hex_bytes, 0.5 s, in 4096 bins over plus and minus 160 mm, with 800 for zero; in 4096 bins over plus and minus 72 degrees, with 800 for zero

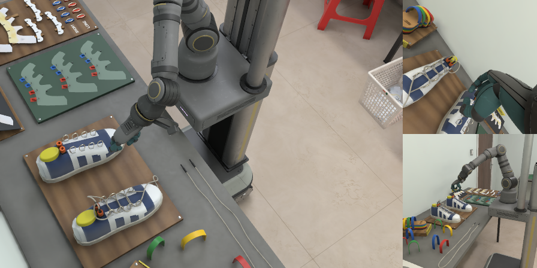R -107 1073 657, -10 98 14, -82 0 -57, 6, tips 14 26 90, 15 53 92, 6 37 62. Base. Camera 2103, 8 83 55, 100 -9 0

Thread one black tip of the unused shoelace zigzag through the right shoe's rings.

7EC801800800800800EC480080080080080080080080080081139B805
